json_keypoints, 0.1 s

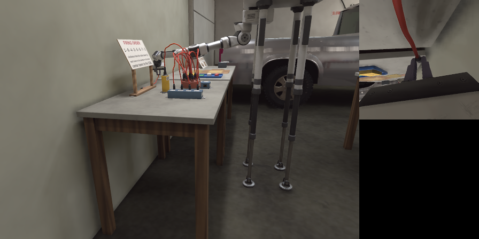R 966 -144 865, 21 -65 -73, 95 32 -1, 14. Base. Camera 226 1855 1102, 25 -92 -31, -97 -26 -3
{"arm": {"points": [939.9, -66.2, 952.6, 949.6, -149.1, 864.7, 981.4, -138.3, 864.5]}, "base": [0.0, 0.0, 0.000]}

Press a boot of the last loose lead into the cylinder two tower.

{"arm": {"points": [941.4, -90.9, 986.1, 956.4, -163.6, 891.3, 975.3, -157.0, 891.3]}, "base": [0.1, 0.3, 0.000]}
